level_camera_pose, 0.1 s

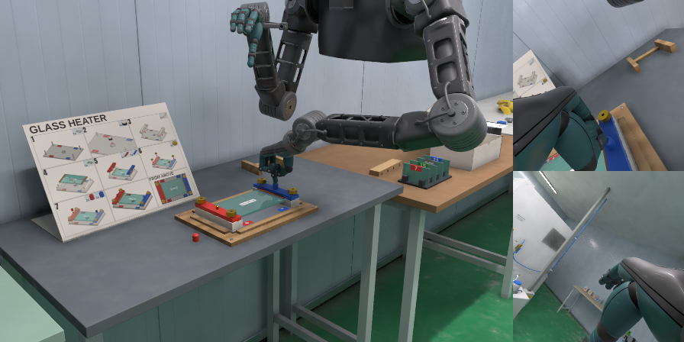R -20 97 1232, -11 70 -70, -9 -71 -70, 96, tips 15 -12 123, 21 106 124, 4 106 125, -13 107 122. L 48 468 1346, -12 99 12, 71 17 -68, 0, tips 21 -44 80, 18 -44 123, 7 -43 74, -10 -40 66. Base. Camera 546, 0 31 95, 100 0 0
R495524558489570430491429430096t500500500i500500500m500500500r500500500 L512617586488599512571517432000t500500500i500500500m500500500r500500500 B500500500

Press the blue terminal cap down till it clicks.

L514622585490599510572514431000i498488504m500501500
